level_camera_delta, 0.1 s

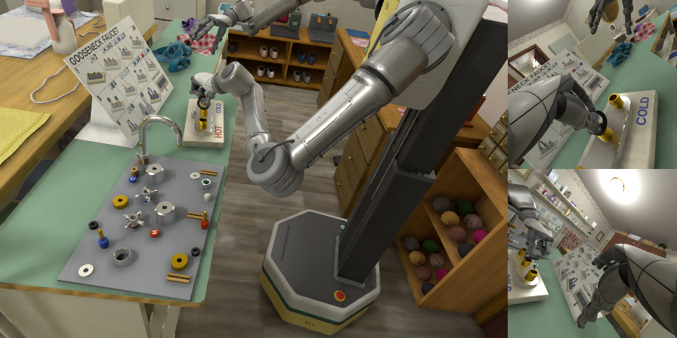R -132 448 1217, -40 79 -47, -52 -62 -59, 104, tips 9 -10 133, 25 112 135, 6 113 135, -11 113 131. L -118 549 965, -26 94 23, 69 34 -64, 0, tips 19 -44 123, 20 -61 123, 7 -48 70, -11 -45 62. Base. Camera 1479, 8 66 75, 99 -12 0

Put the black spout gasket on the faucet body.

R500500500t500500500i500500500m500500500r500500500 L501502499502500502501t501495498i501505498m500500500r500500500 B500500500
